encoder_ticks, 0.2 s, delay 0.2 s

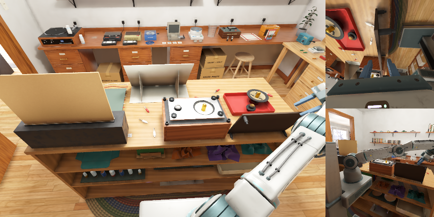R joints 57 71 -11 15 36 114 33, 471 -504 234, 18 50 -85, -98 0 -21, 42. Torso joints 601. Base. Head -3 45. Camera 5 145 735, 71 -4 -71, -5 -100 0
2702,2854,1927,2220,2459,3343,2425,42,601,0,0,2048,2015,2560

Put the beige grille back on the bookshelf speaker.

2667,2760,1922,2456,2435,3220,2356,42,601,0,0,2048,2015,2560
